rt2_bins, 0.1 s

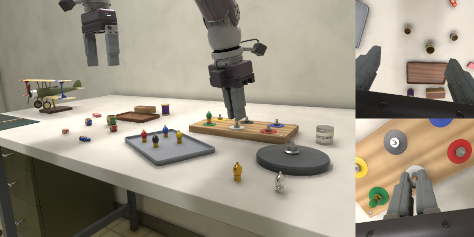R 652 -67 53, 21 -3 -98, -20 -98 -1, 11. L 485 234 188, 0 0 -100, 0 100 0, 94. Camera 103 -427 188, 68 70 -21, 71 -71 -4

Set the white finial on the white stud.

0 128 128 127 128 128 128 254 128 128 128 128 128 128 0
